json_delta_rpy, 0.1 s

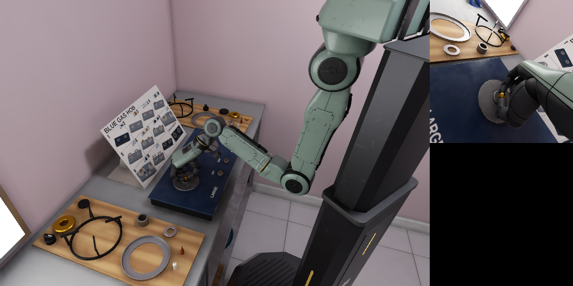R 411 285 68, 0 0 -100, 37 93 0, 1, tips 19 40 129, 27 68 131, 8 53 85, -13 50 75. Base. Camera -322 630 865, 66 -44 -61, -54 -84 1

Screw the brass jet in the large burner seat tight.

{"arm": {"grip": 0.00, "index": {"index_x": -0.9, "index_y": 1.3, "index_z": 0.4}}}
